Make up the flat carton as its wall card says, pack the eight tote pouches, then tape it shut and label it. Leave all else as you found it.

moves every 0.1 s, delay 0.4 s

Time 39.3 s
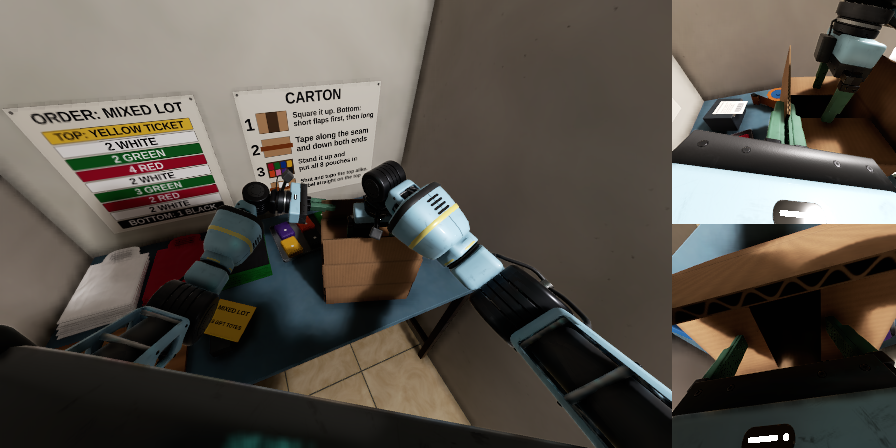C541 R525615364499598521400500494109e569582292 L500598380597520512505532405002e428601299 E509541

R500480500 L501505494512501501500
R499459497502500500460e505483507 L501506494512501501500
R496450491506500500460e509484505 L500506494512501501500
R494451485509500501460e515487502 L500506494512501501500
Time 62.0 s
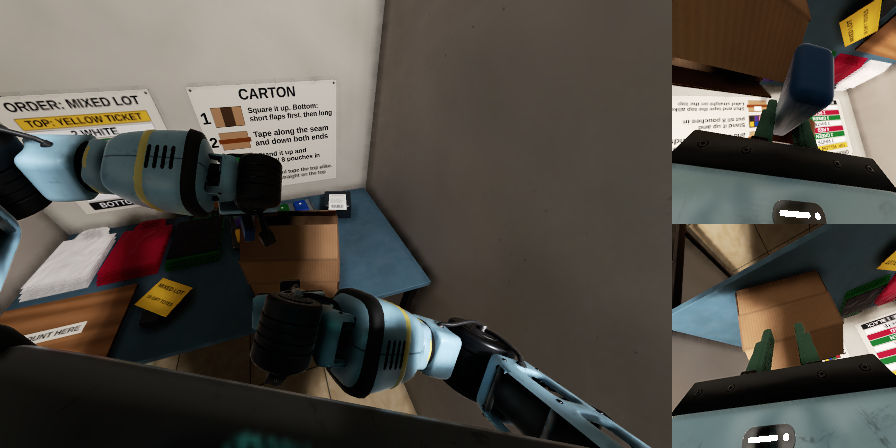C541 R476607312483575564402488487030e553601282 L443586355452571552414472458021e394532304 E509541

B498502527
B499501515
hold
hold
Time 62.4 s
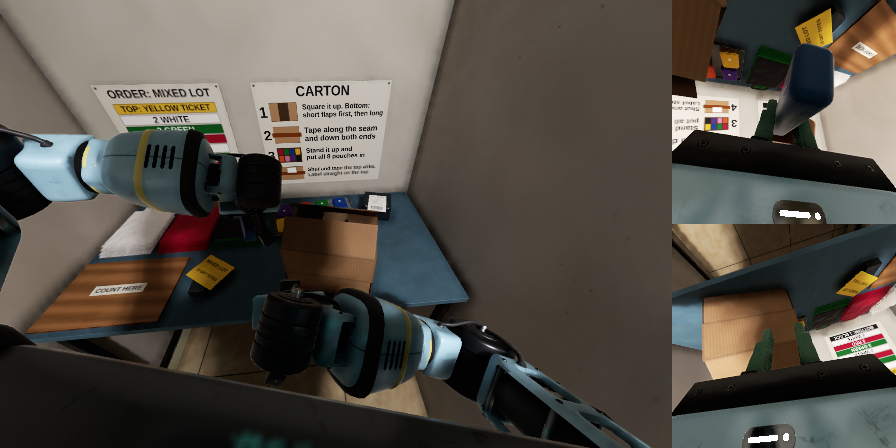C541 R476607312483575564402488487030e555601280 L443586355452571552413472458021e396532307 E509541

hold
hold
hold
L508472492499509506500
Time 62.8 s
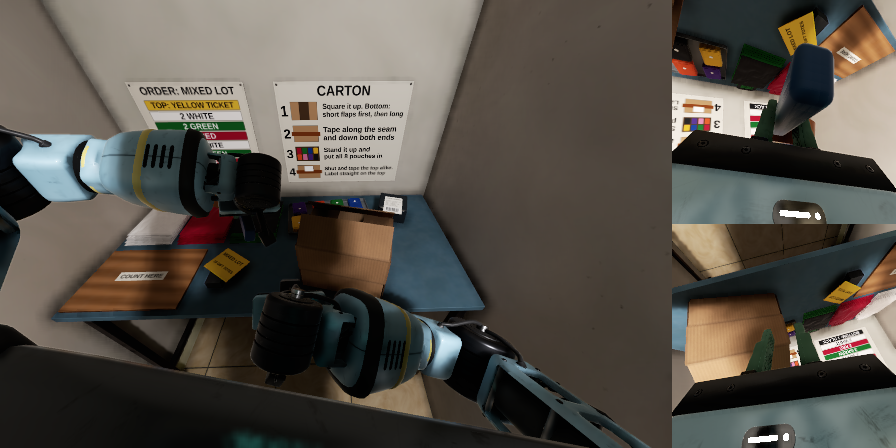C541 R476607312483575564402488487030e555601280 L443586355452571552413472458021e396532307 E509541

R500500500 L517445484496519512500e506459491
L525431481495524516500e513439485
R500500499 L527437482494525518500e518441483
R499500500 L530444485493525518500e522449483
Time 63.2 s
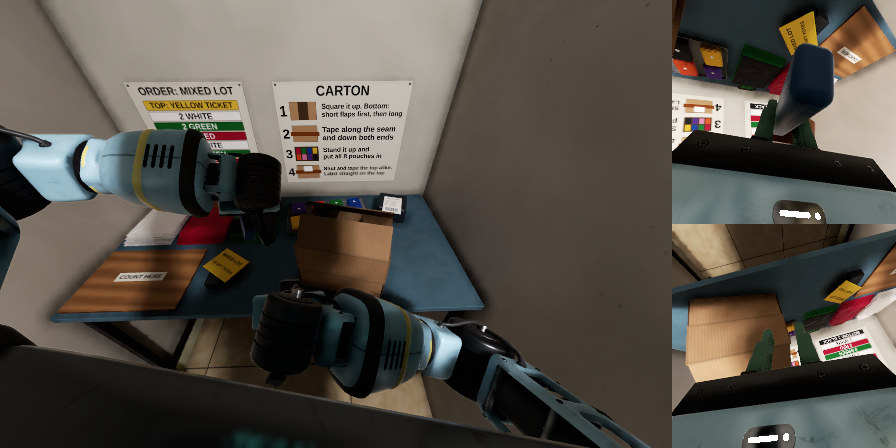C541 R476607312483575564402488487030e555601280 L444585355452571552413471460021e396530306 E509541

R499499502 L532450488493525519500e524458485
R505491511502501499500 L534456491494524519500e524468489
R512484521505503499500 L536463492494524519500e525475492
R518479529507504499500 L537470494495525519500e524482495
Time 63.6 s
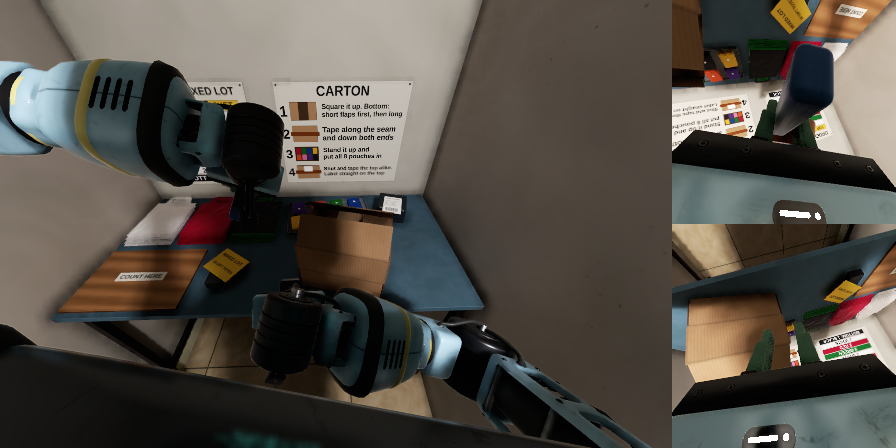C541 R476607312483575564402488487030e554601280 L454559347458566562414449496021e403507300 E509541

R520477534508505498500 L538475497495525519500e524485496
R519477535508505498500 L539478499496525519500e526487497
R519483533508505498500 L540485501496525519500e526492500
R518486533508505498500 L541490502497525519500e526493500
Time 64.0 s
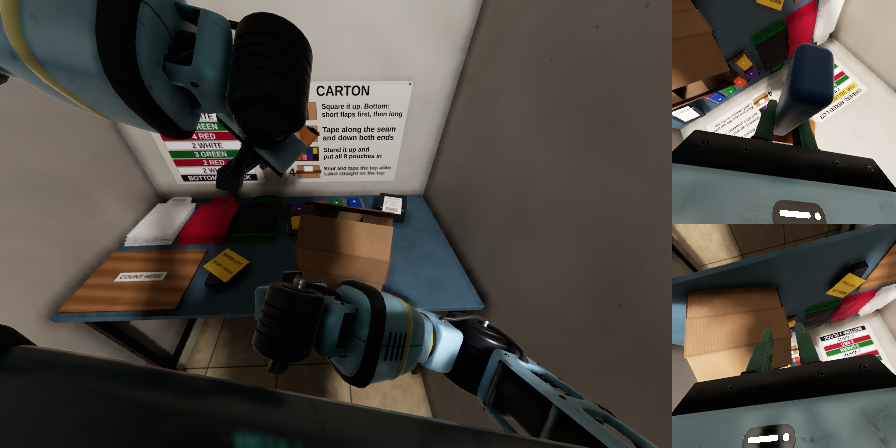C541 R479603318485572568401490489030e557598283 L468542342463563568437429532021e414496296 E509541

R517485532509505498500 L541491503497524519500
R516492530508505498500 L541499505496524520500
R514490530508504499500 L541497507498525519500
R513493529508504499500 L540502508498525519500
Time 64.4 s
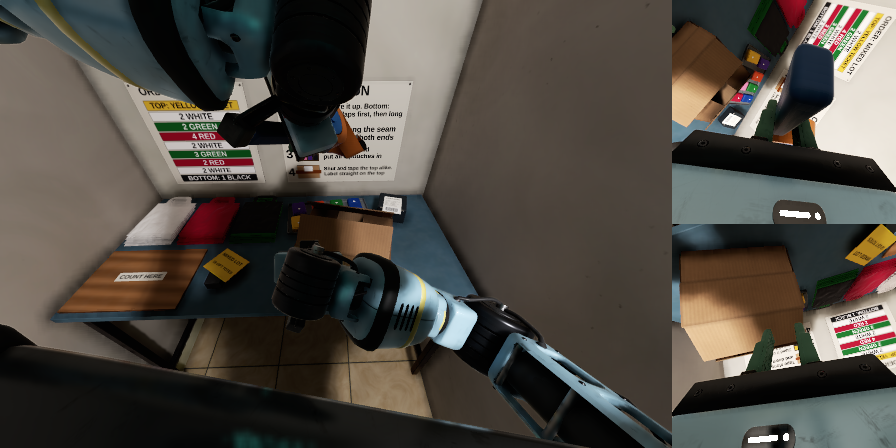C541 R488593335494563578400494496030e562591287 L488533342474560576481420557021e425491295 E509541

R512495528508505498500e506492503 L540507510498525519500
R511496528508505498500e504491503 L541510512498525518500
R510497528508505498500e503493503 L540512513499525518500
R509499528507504498500 L539515514500526518500
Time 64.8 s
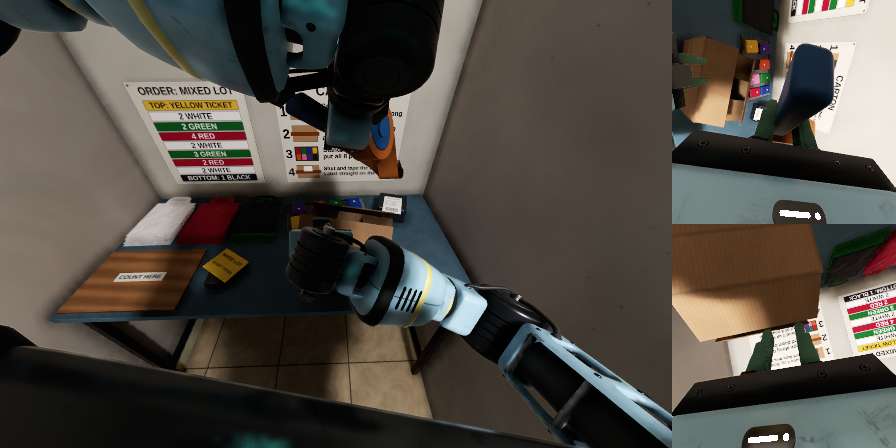C541 R494590346500555584400496502030e565588289 L503533344483559579522424561021e437492296 E509541

R508499528507504499500 L539517515500526518500
R507497528508504499500 L538517517500527518500
R506499527508504498500 L537520518501527517500
R505499528507504498500 L535523520502527516500
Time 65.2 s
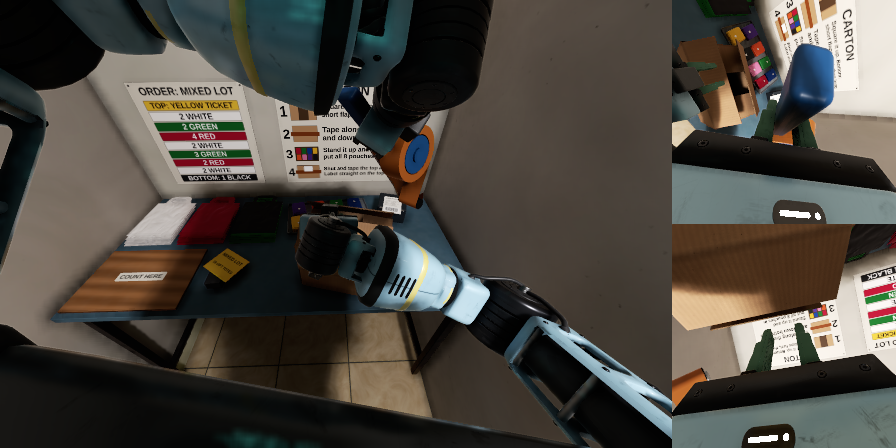C541 R499589358508545589400499509030e566586290 L521539349496560580563439548021e447496300 E509541

R504499529507504499500e490492503 L534525521502527516500
R504498529507505499500e488491504 L533526522502527516500
R503497527507504498500e486492503 L530525521503526514500
R501500517504502499500e491496502 L518517514502517508500
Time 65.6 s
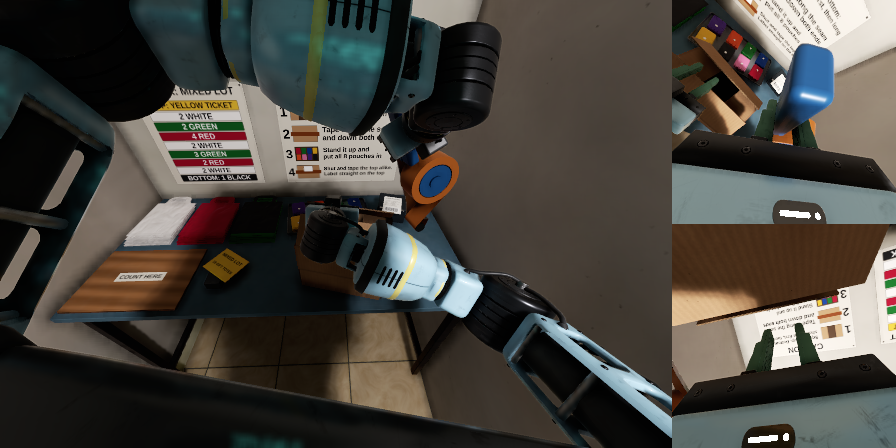C541 R502588371514534593401500515030e564584291 L537547356511561578590461517021e456504303 E509541

L506504505
R500499499501500500500
hold
hold
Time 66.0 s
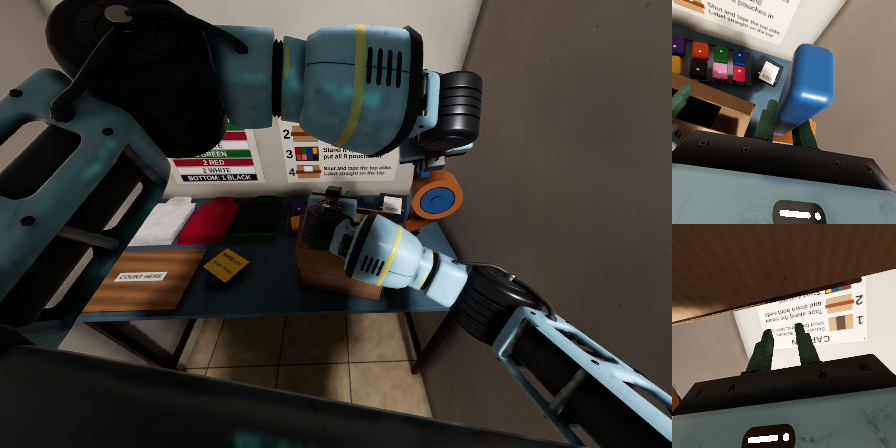C542 R504587383521525595402500522030e559581292 L551558365527563573596484479021e462513306 E509541

hold
hold
hold
L499499500499500499500
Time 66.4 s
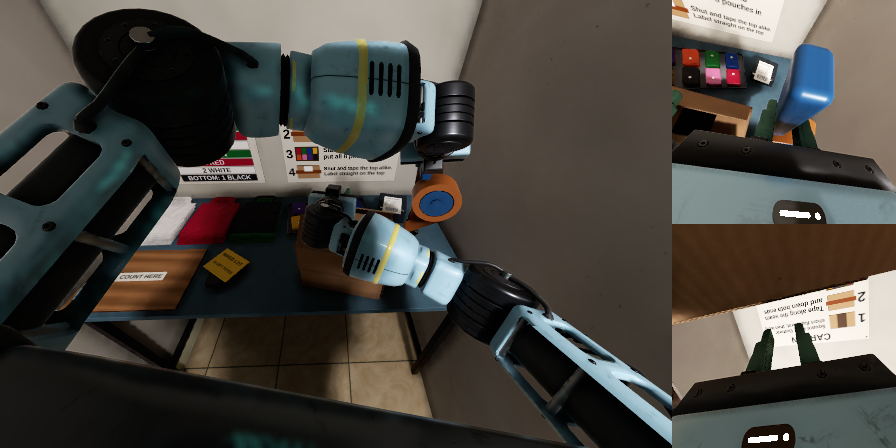C541 R504587383521524595402500522030e559581293 L552558366527563573596483478021e462513307 E509541

hold
L499499500500500499500
hold
hold
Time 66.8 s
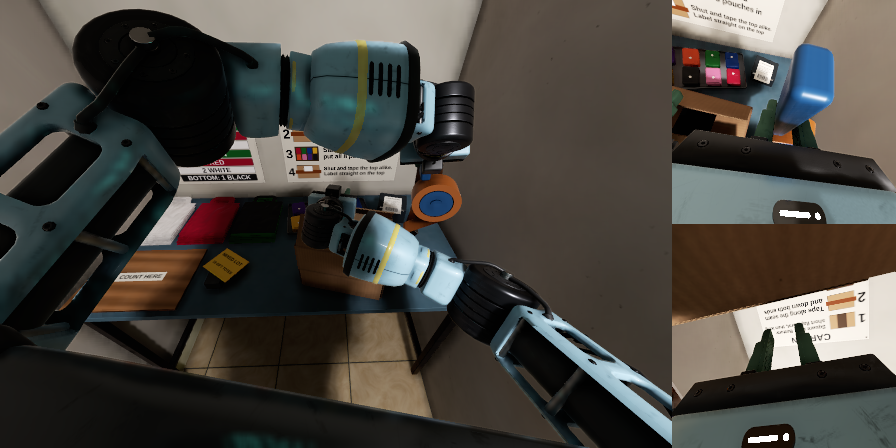C541 R504587383521524595402500522030e559581293 L551558366527563573596483478021e462513307 E509541

Le499505503
Le496516509
L500500500e495525512
L500501500e496528512
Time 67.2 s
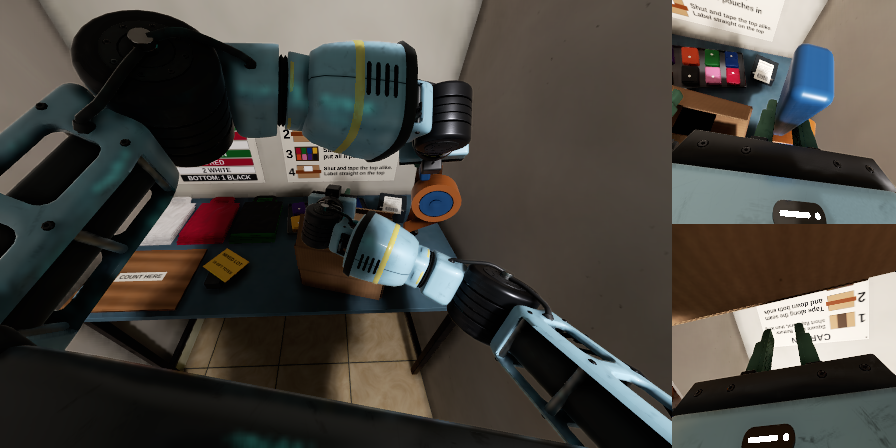C541 R504587383521524595402500522030e559581292 L551558366528563572596483478021e462513307 E509541

Le498528510
Le499529509
Le500529508
Le502529506
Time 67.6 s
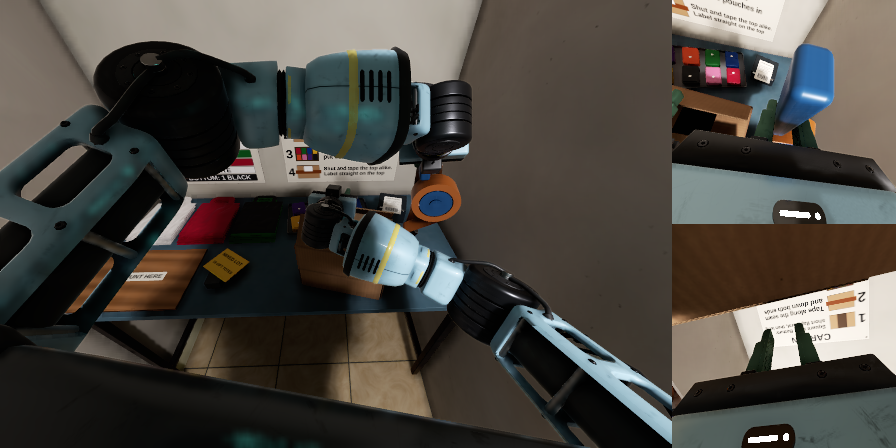C541 R504587383521524595402500522030e559581293 L551559366527563572596483479021e460522311 E509541

Le504529504
L501499499e506529502
Le507527501
hold
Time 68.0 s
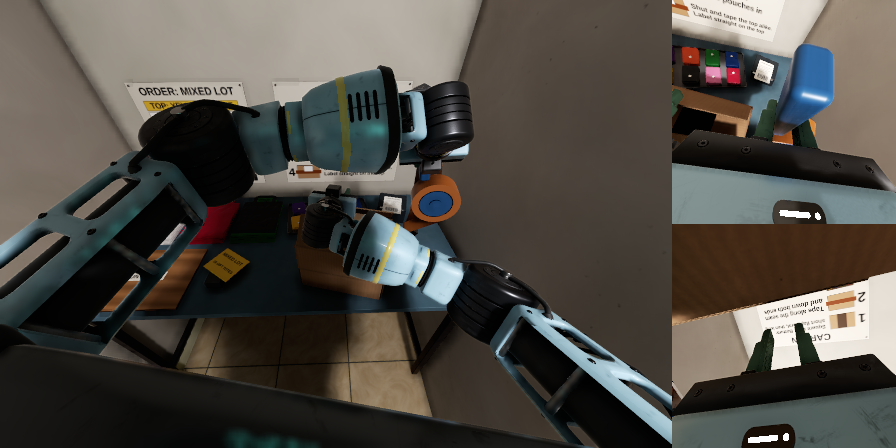C541 R504588383521524595402500522030e559581293 L551559366528563572596483479021e460535314 E509541

hold
hold
hold
hold
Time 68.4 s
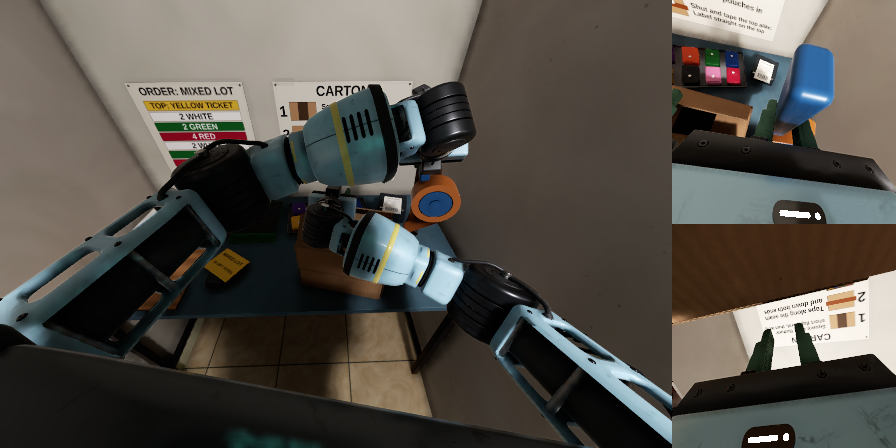C541 R504588383521524595402500522030e559581293 L551559366528563572596482478021e462545315 E509541

R499513499 L499510499500500500500
R499526498501500500500 L498520498
R499532498 L497526498500499501500
R499530499502500499500 L498524497
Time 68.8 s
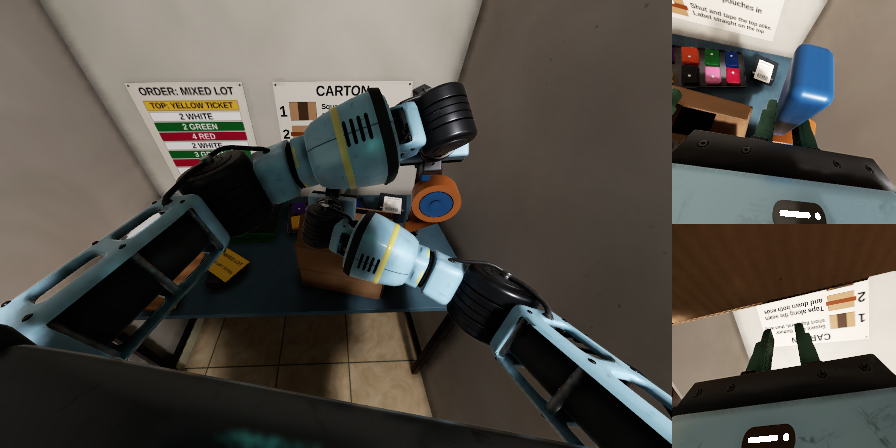C541 R504588383521524595402500522030e559581293 L551559366528563572596482478021e462545315 E509541

R498530498502499499500 L498525497500500501500
R499531498e497511495 L498524497
R500529498501500500500e497509496 L498515499
R501525500
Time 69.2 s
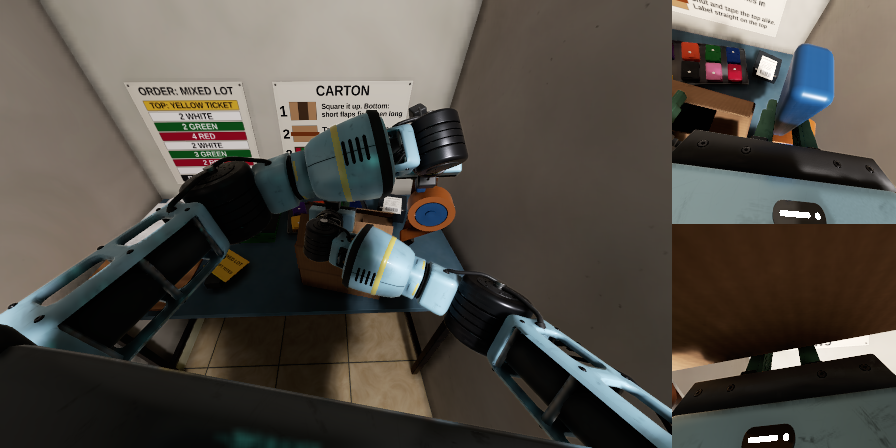C541 R503599383521522595402500522030e557587290 L551568365526563573596484479021e461550315 E509541

R501521500501500499500
R501520500
R501514500
hold
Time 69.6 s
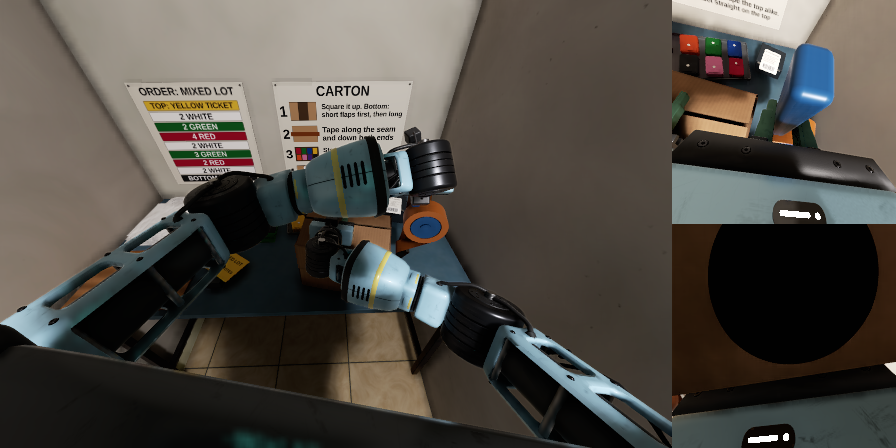C541 R503609382521520596402499521030e556590288 L550575365526564573597485479021e460554315 E509541

hold
hold
hold
hold
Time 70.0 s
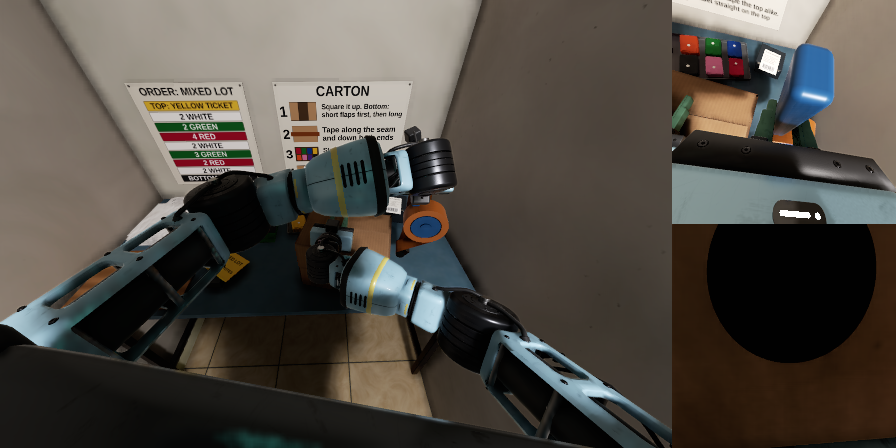C541 R503612383521518596402500521030e555592288 L550575365526564573597485479021e460554316 E509541

L500497501
L500496501
hold
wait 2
L495500504501500502500
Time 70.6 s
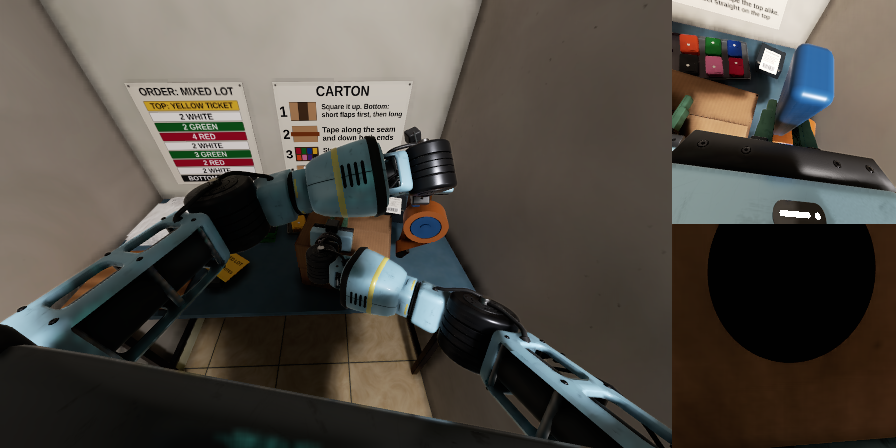C541 R503612383521518596402500521030e555592287 L550575365526564573597485479021e460554316 E509541

L489501508501500504500
L486501510501499505500
L487501508501499504500
L490501506501500504500
R502510500
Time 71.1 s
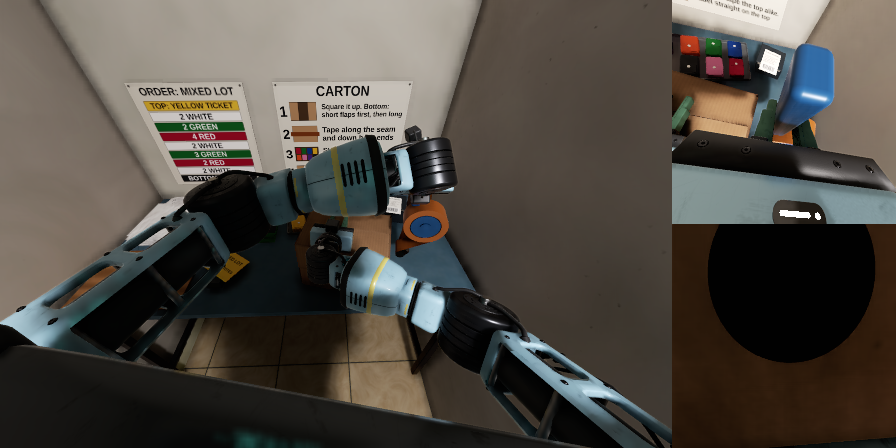C541 R503612383521518596402500521030e555592287 L549575366524564573597487479021e459554316 E509541

hold
hold
L490493504501499501500
L483486505500499497500
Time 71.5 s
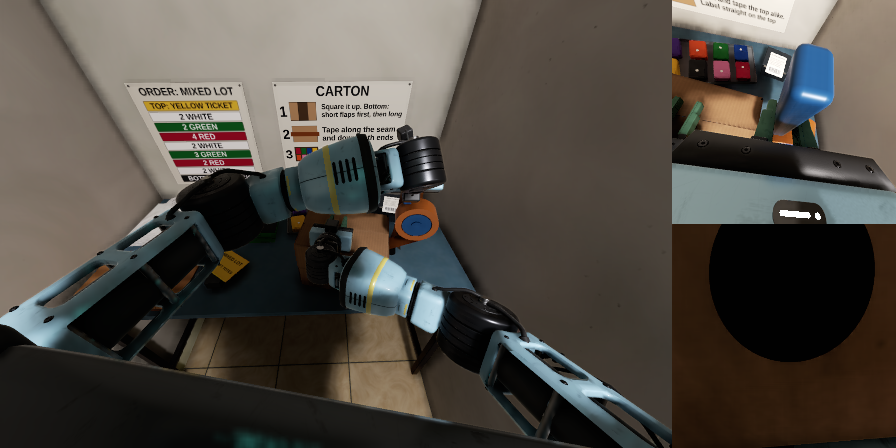C541 R502612383521518596402499521030e555591287 L545576368524564573597488479021e457554317 E509541

L479483506499500495500
L478484506499500495500
L475487507499500493500
L471491507498500490500
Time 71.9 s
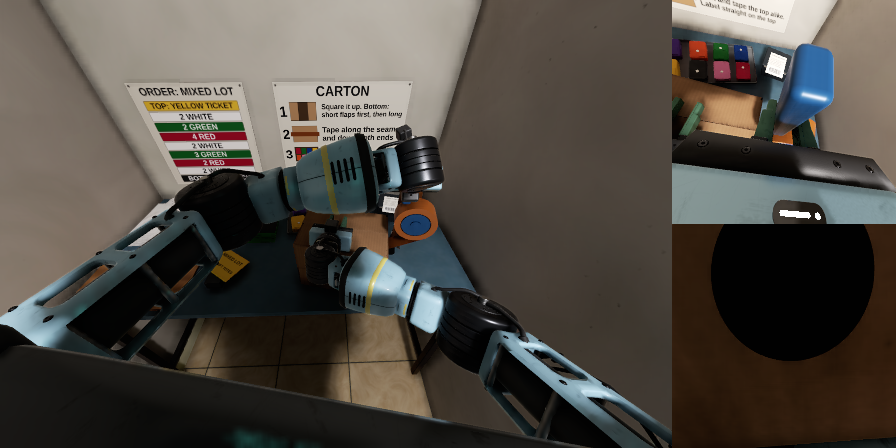C541 R502612383521518596402499521030e554591287 L544574368525563573597485480021e452554317 E509541

L468494508497499489500
L467495508497499488500
L462500509498500488500
L457506510498500488500
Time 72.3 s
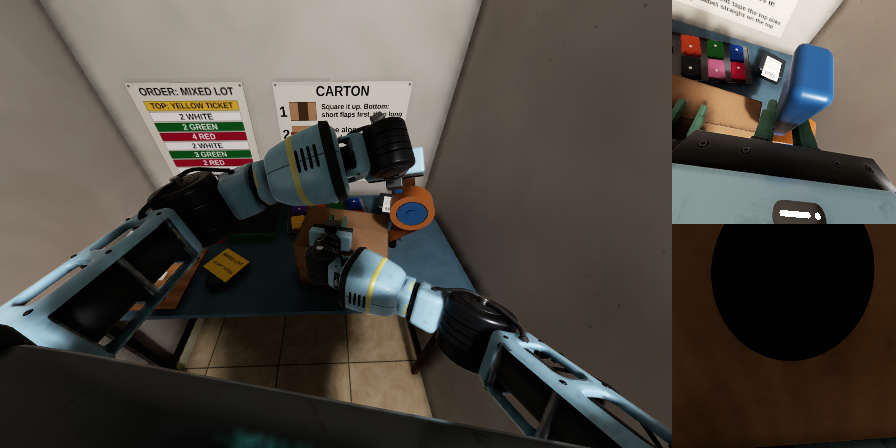C541 R502612383521518596402499521030e554592287 L534567370538560570592465480021e439557319 E509541

L454508511498499492500
R502508500 L458510510498499495500
R501503499497500500500 L461512510499499496500
R500497499496500500500 L464512508499500495500
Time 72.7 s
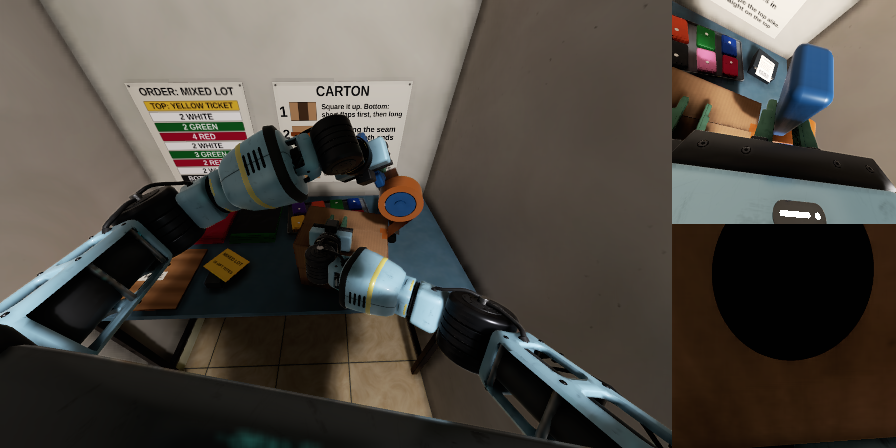C541 R502612383521518596402499521030e554592287 L519567374552553567580443482021e420565316 E509541

R499491499496500500500 L464513508498500496500
R498485496 L463512508499500497500
R497489481498500501500 L465511507499500499500
R497496464e515508496 L467509507499499500500
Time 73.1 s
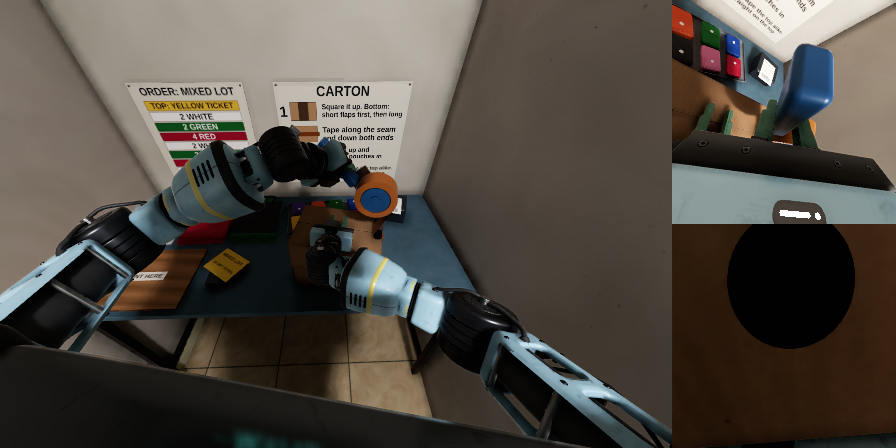C541 R503612382521519596402500521030e555592287 L505569377557548566574434484021e405570310 E509541

R497499455e515511494 L468508507
R499500457e512511493 L468508507500500502500
R503499473 L468509507500500502500
R509501489 L468509507500500502500
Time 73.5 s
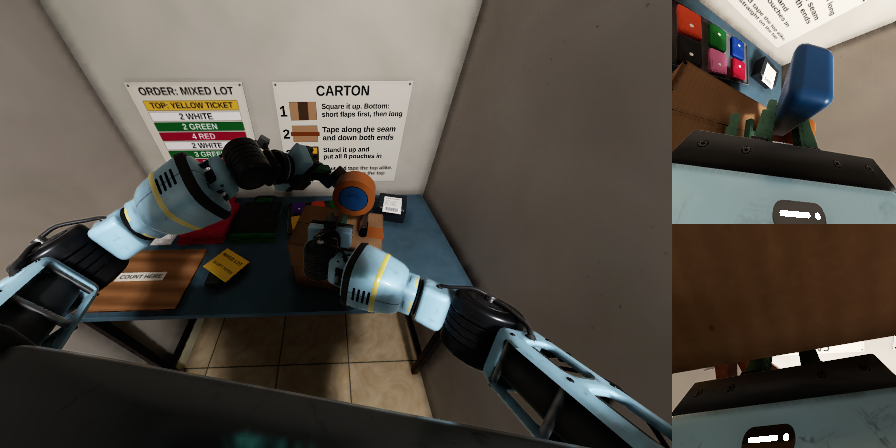C541 R501607374520523595402500521030e559592287 L489572380562544565567427485021e393571303 E509541

R513502497 L468509507500500502500
R513501498 L467509507500499502500
R513501498 L467509507500499502500
R513501497 L467509507
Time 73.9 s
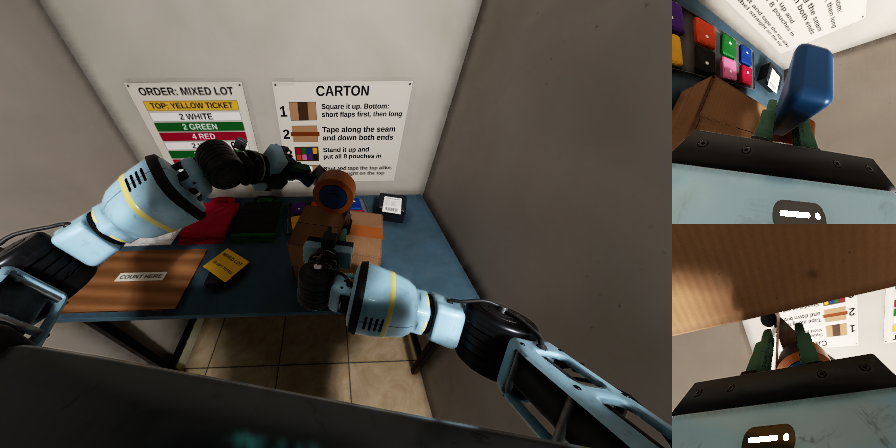C541 R502606362520523595402500521030e565596285 L478572383563543565565426485021e385570298 E509541

R513501498 L467509507499500503500
R512501501 L468509507499500503500
R512502516e508495503 L467509507500499503500
R512503532e502490507 L467509507500499503500
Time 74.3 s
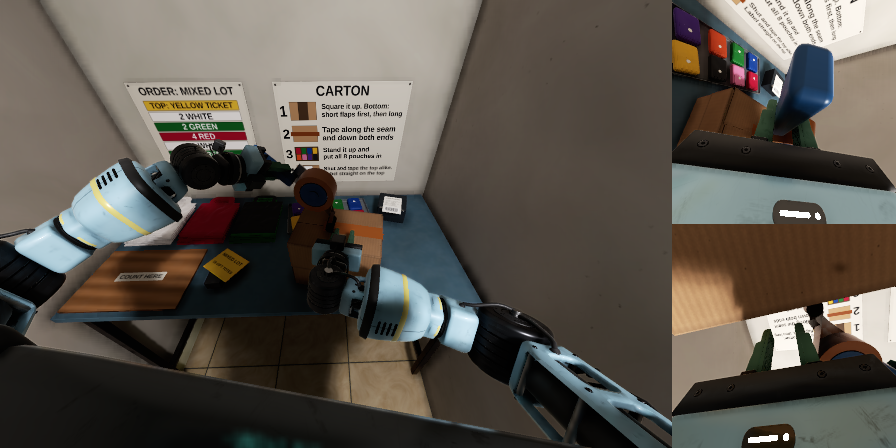C541 R508607360520523595402500521030e570596284 L465573385564541565563424486021e378568292 E509541

R512503541e498489508 L470509507500500502500
R510504539e495491506 L472509507499500501500
R506508525501500500500e495496503 L474511506499500499500
R502512510502499499500 L474511505499499498500
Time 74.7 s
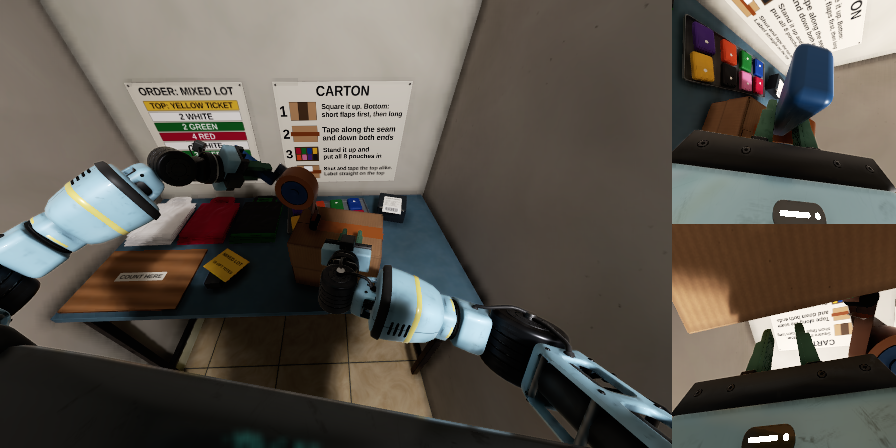C541 R513607364521523595402500521030e573595284 L451574388565540565561422487021e374567288 E509541

R500516503502499499500 L474515504499499497500
R500515502502500500500 L477519504499500498500
R499510501 L488522503499500500500
R501510500 L500516502
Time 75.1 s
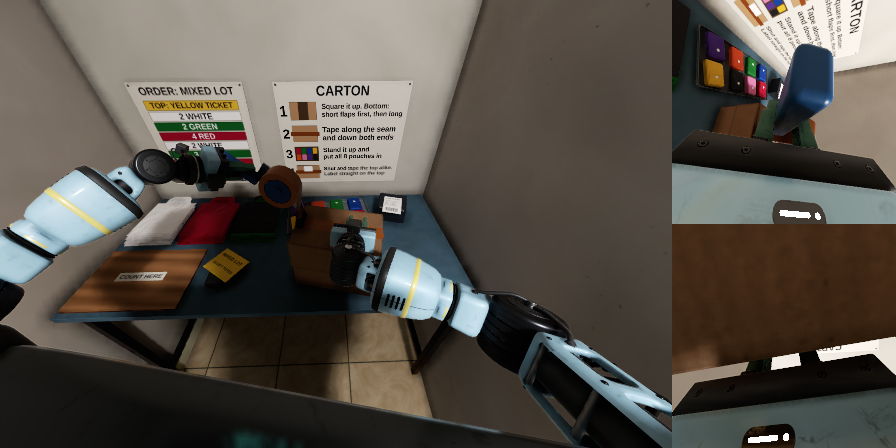C541 R517609377521522595402500521030e572593286 L441576390568537564556418487021e372569285 E509541

L507510500499500497500
L510504499499500495500
L511501498499500494500
L511502498499500494500
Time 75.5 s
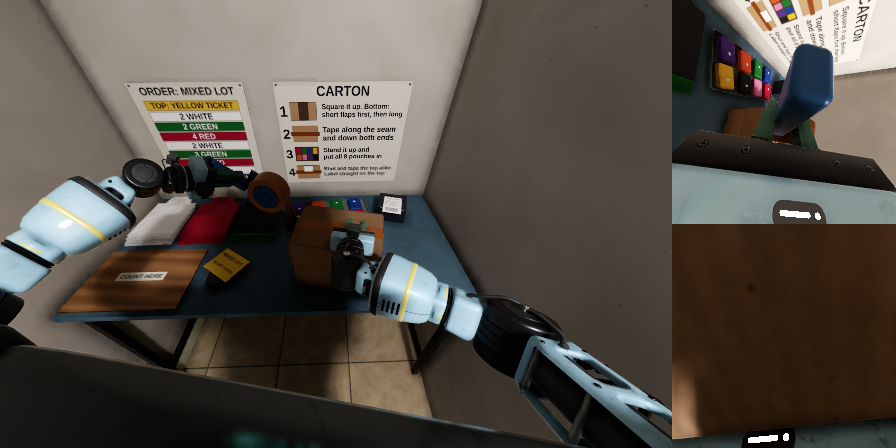C541 R517612379520517596402500521030e571594285 L434583392568536564554417488021e373572284 E509541

L508505499499500495500
L505511500
L502515500
L501514501
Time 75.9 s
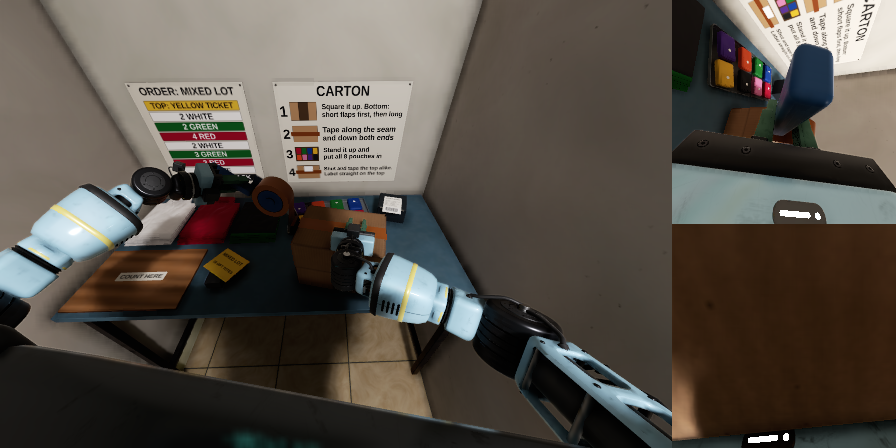C541 R517612379520517596402499521030e571594285 L437586391569534564551415489021e373574283 E509541

L501508501
hold
hold
L512489499501501505500
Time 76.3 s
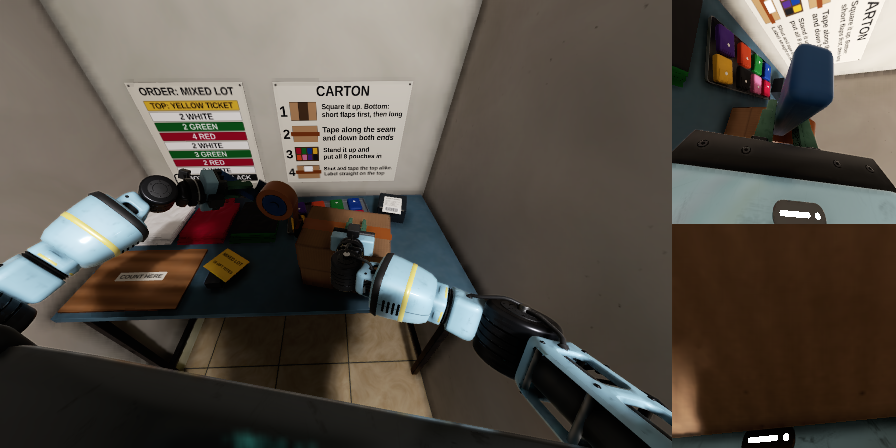C541 R517612379520517596402499521030e571594285 L438591391570533564550414490021e374577283 E509541

L523479496502501511500
L527475495503501514500
L526480495503501514500
L524483496503501513500
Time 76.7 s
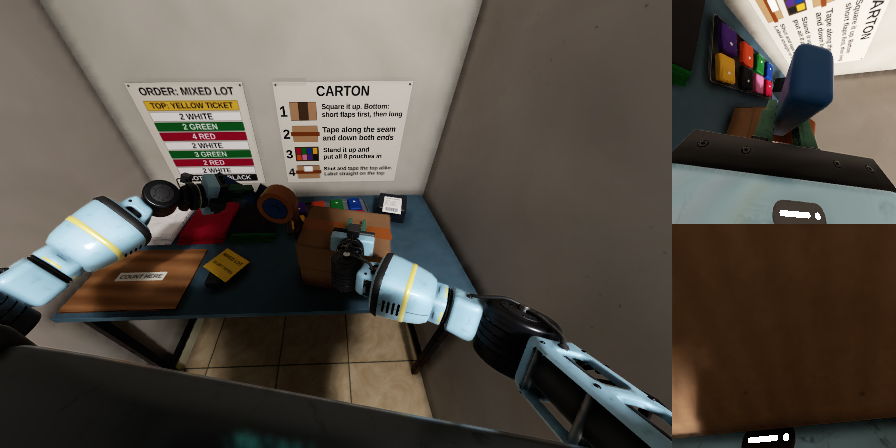C541 R517612379520517596402499521030e571594285 L438592391569534564551415490021e374576284 E509541

L521486497502501510500
L514491498501501505500
hold
hold
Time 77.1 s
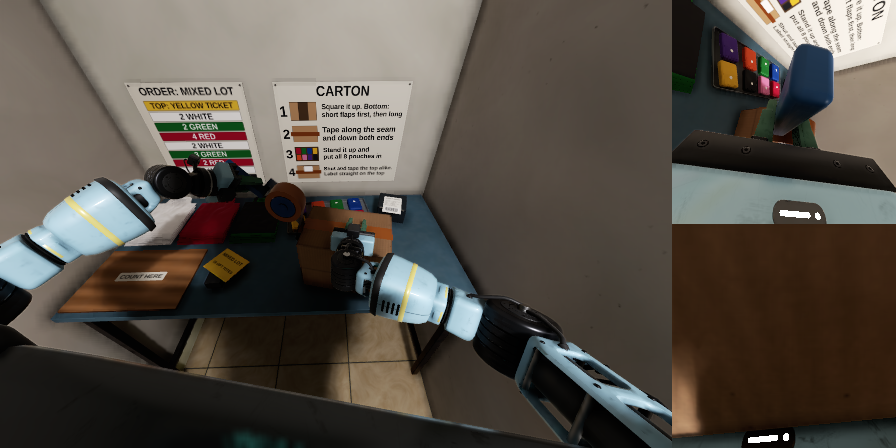C541 R517612379520517596402499521030e571594285 L449583389558548566573433485021e375568289 E509541

hold
R500491493495500500500 L483492504
R499473486492500501500 L465483508
R496459480491500502500e510484507 L460468509500499495500
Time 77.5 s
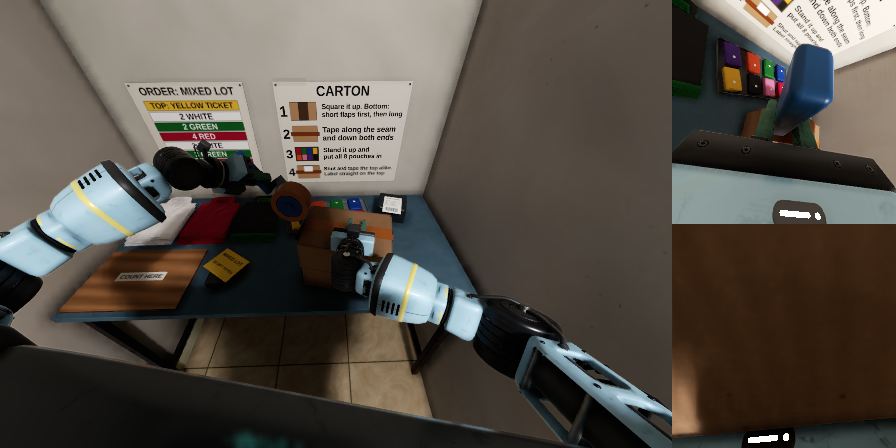C541 R517612379520517596402499521030e571594285 L452581388554551567578439484021e377567291 E509541

R494463475490500502500e506484507 L470461505499499494500
R497479482 L485473503499499495500
L495491502
hold
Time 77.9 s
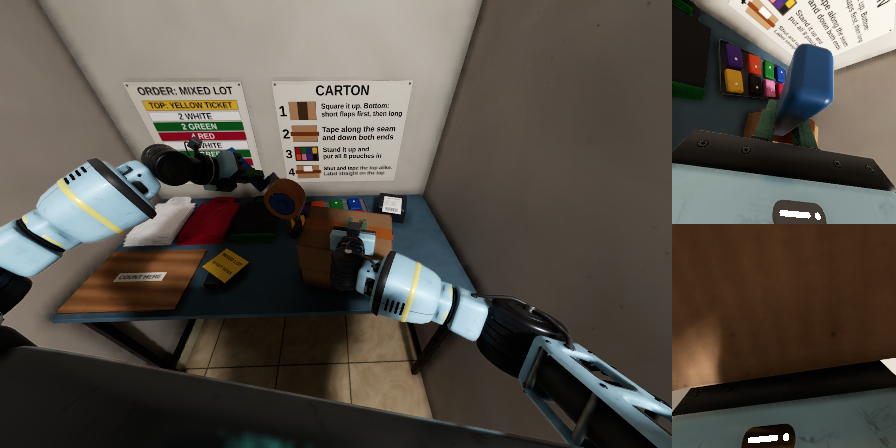C542 R516604374520524595402500521030e574591286 L443576389556550566576437484021e373564287 E509541

hold
R499500499
hold
L500501499
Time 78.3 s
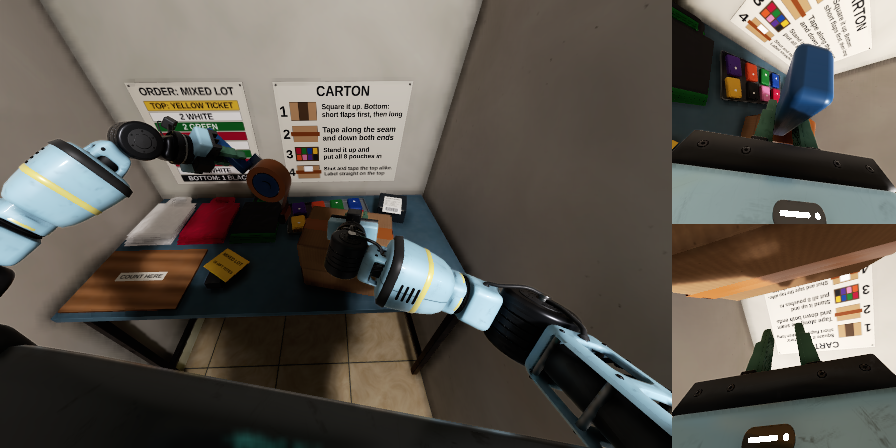C542 R515597369520531593402500521030e575589287 L438567391558548566573433485021e373562287 E509541

R499502499 L501503499
hold
L500501499
hold
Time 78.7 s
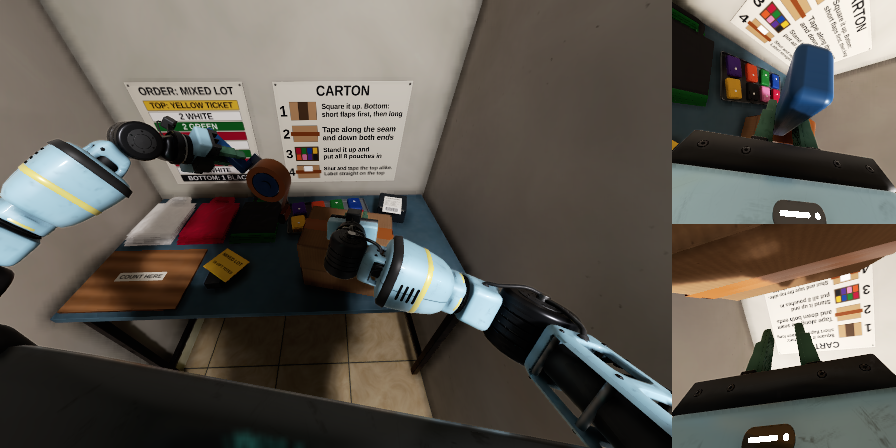C541 R515596369520530593402500521030e575589288 L438567391558548566573433485021e373562288 E509541

hold
L497498485490496492500
L494497471480492486500
L492503465476490485500
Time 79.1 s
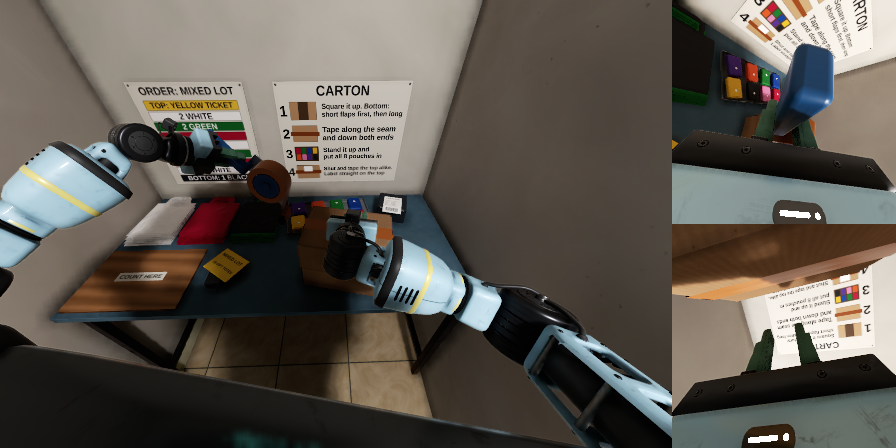C541 R514597368520530593402500521030e574589287 L438568391558548566573433485021e373562287 E509541

L493513466476489485500e485491480
L493525468476488486500
L492532469476488486500
L492538470476487487500
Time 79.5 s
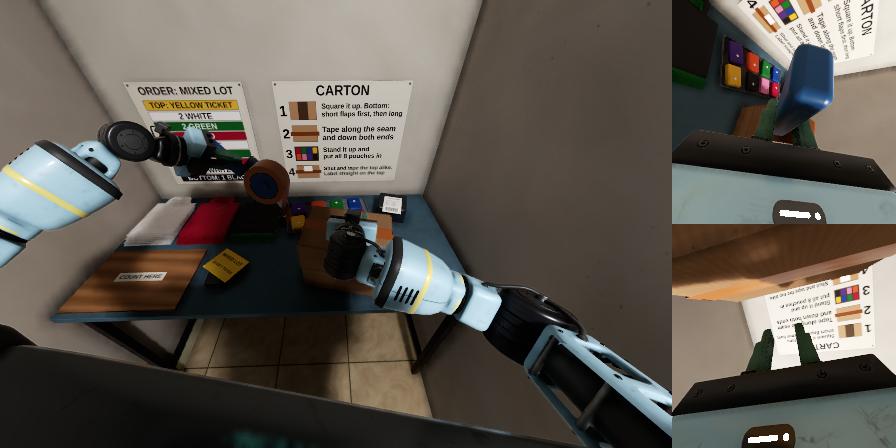C541 R514597369520530593402500521030e574589288 L435568381559554559563423508021e369560282 E509541

L492543471476486487500
L492549471475486488500
L492552472476486489500
L492555472476486489500
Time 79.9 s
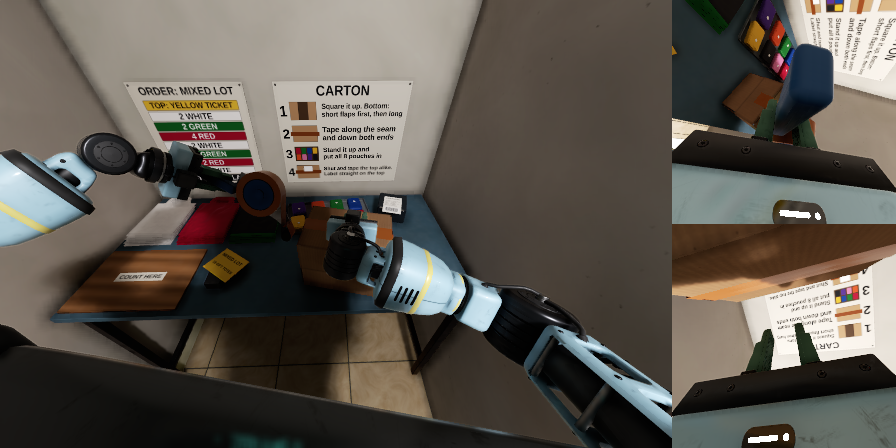C541 R514597368520531593402500521030e574589287 L432579369560562551546421541021e362558273 E509541

L492555472477485490500
L491556472477484491500
L491556472477484491500
L491556472477484491500
